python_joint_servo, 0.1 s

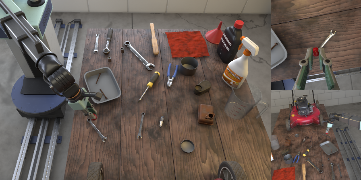R joints -40 87 100 100 14 -71 136, 565 506 817, 6 35 -93, 99 -14 0, 13. Torso joints 579. Base. Camera 1066 658 1666, -59 3 -80, 1 100 2
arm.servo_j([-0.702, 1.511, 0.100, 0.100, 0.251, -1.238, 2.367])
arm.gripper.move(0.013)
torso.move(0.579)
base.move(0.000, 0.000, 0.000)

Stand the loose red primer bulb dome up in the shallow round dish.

arm.servo_j([-0.757, 1.519, 0.128, 0.128, 0.235, -1.220, 2.436])
arm.gripper.move(0.009)
